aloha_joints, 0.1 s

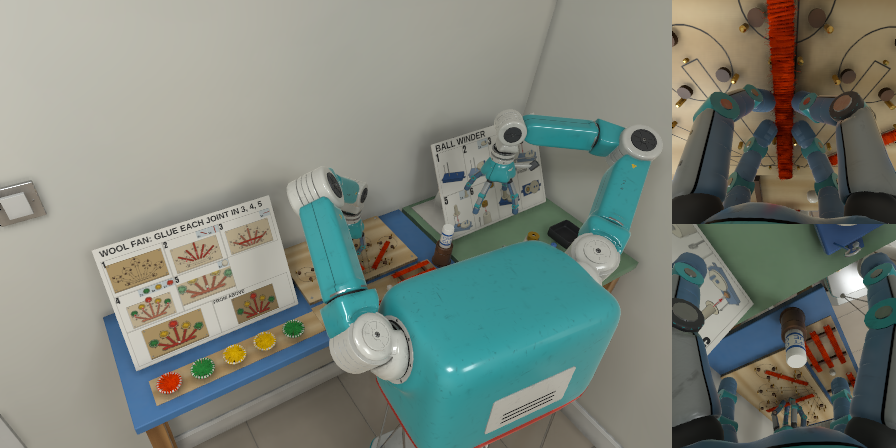R joints 112 81 -82 119 118 -92 -51, 378 -273 1019, -1 0 -100, -37 93 0, 126, tips 0 -73 123, 72 0 123, 0 72 123, -72 0 123. L joints 121 25 -128 79 -42 53 11, 512 79 833, 0 1 -100, 78 -62 -1, 20, tips 0 17 123, 18 0 123, 0 -17 123, -18 0 123. Torso joints 338. Base. Camera -418 555 1834, 69 -32 -65, -41 -91 2
[2.116, 0.429, -2.237, 1.387, -0.731, 0.917, 0.193, 0.16, 0.000, 0.017, 0.123, 0.018, 0.000, 0.123, 0.000, -0.017, 0.123, -0.018, 0.000, 0.123, 1.954, 1.416, -1.435, 2.070, 2.060, -1.610, -0.888, 1.00, 0.000, -0.073, 0.123, 0.072, 0.000, 0.123, 0.000, 0.072, 0.123, -0.072, 0.000, 0.123, 0.338, 0.000, 0.000, 0.000]

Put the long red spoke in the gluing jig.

[2.116, 0.434, -2.237, 1.395, -0.732, 0.908, 0.194, 0.04, 0.000, 0.014, 0.122, 0.014, 0.000, 0.122, 0.000, -0.012, 0.121, -0.015, 0.000, 0.123, 1.954, 1.416, -1.435, 2.070, 2.060, -1.610, -0.889, 1.00, 0.000, -0.073, 0.123, 0.072, 0.000, 0.123, 0.000, 0.072, 0.123, -0.072, 0.000, 0.123, 0.338, 0.000, 0.000, 0.000]
